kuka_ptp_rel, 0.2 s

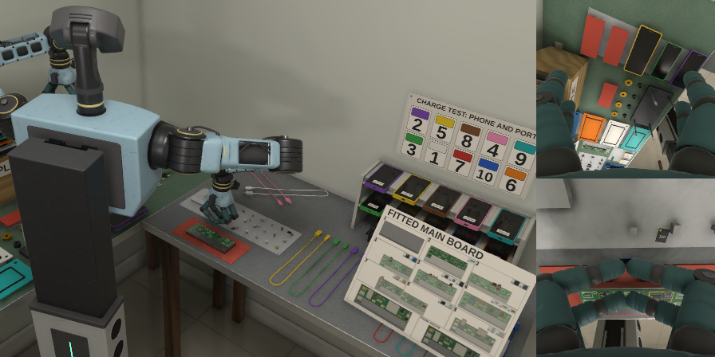R joints 74 55 -111 109 -107 63 -11, 371 -222 876, -8 3 -100, -35 -94 0, 0, tips 19 -8 109, 19 9 110, -19 8 109, -19 -7 109. L joints 116 73 -102 113 102 -98 130, 418 320 1177, 0 0 -100, 0 -100 0, 112, tips 19 66 131, 19 -66 131, -19 -66 131, -19 66 131. Torso joints 820. Base. Camera -1015 -670 1982, 83 18 -53, 25 -96 7

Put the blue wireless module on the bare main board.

R: PTP_REL {A1 -0.89, A2 -0.97, A3 -0.39, A4 5.80, A5 -4.10, A6 1.39, A7 7.66}
R: GRIP(0.3)
L: PTP_REL {A1 -0.02, A2 -0.06, A3 -0.01, A4 -0.07, A5 0.00, A6 0.02, A7 -0.02}
